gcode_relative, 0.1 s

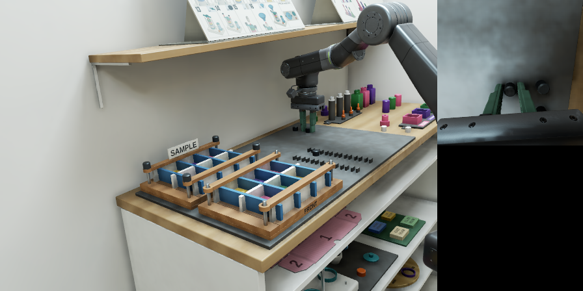R 728 36 24, 0 0 -100, 93 38 0, 25. Base. Camera -386 845 414, 88 -36 -30, -40 -91 -9

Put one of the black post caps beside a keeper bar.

G91 G1 X0.0 Y0.0 Z0.0 A0.0 B0.0 C0.0 S0.0
